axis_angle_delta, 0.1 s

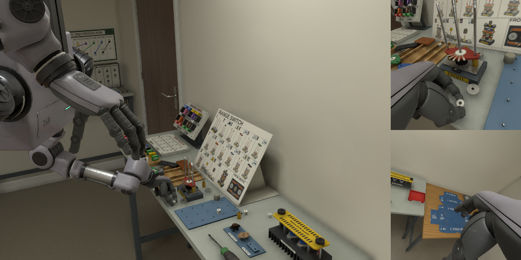R 325 -310 514, 0 0 -100, 100 0 0, 96, tips 15 -12 123, 26 105 124, 5 106 125, -16 106 122, -40 102 103. L 292 371 8, 40 -12 -91, -15 -99 6, 1, tips 15 -34 124, 21 -58 125, 5 -44 70, -11 -40 61, -27 -38 56. Base. Camera 554 -887 752, -12 94 -33, 99 11 -4

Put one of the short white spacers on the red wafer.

right position: 0.0 0.0 0.0
left position: 0.0 0.0 0.3; rotation: 0.90 0.44 0.06 0.1; gripper: 0.0; thumb: 0.0 -0.7 -0.2; index: -0.1 0.6 -0.2; middle: 0.0 0.0 -0.2; ring: 0.0 0.0 -0.1; little: 0.0 0.0 -0.1
base: 0.0 0.0 0.0
